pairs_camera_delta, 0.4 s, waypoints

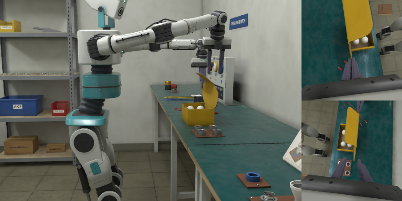R 313 -144 1610, 0 91 42, 100 -1 2, 43. L 312 -85 1952, 2 99 -11, -100 1 -7, 2. Base. Camera 393, 0 -99 -15

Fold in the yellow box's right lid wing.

R: position x=+21 y=+36 z=+1 rotation rx=-1.3 ry=-2.3 rz=-0.1 | L: position x=+0 y=+0 z=+0 rotation rx=+0.0 ry=+0.1 rz=-0.5 grip=-2 | base forward=+0 left=+0 turn_left=+0.0
